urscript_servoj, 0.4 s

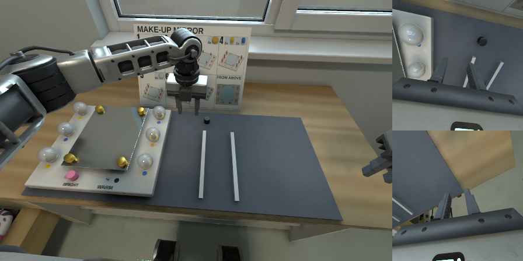R joints 96 94 -103 126 86 -85 50, 301 -384 156, 0 0 -100, -30 -95 0, 30. L joints 76 17 -83 74 -103 89 -126, 506 62 111, -1 0 -100, -4 -100 0, 44. Torso joints 402. Base. Head 5 52. Camera 115 6 508, 61 5 -79, 8 -100 0
servoj([1.6819, 1.6442, -1.7967, 2.2045, 1.4946, -1.4846, 0.8659]) # right
rq_move(185) # right
servoj([1.3330, 0.2986, -1.4540, 1.2955, -1.7959, 1.5605, -2.1956]) # left
rq_move(154) # left
set_torso([0.402])
set_base([0.000, 0.000, 0.0000])
set_head([0.0790, 0.9069])

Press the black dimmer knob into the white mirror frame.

servoj([1.3441, -0.0093, -1.4679, 0.8176, -1.8059, 1.4936, -2.3419]) # left
set_base([0.000, 0.000, 0.0003])
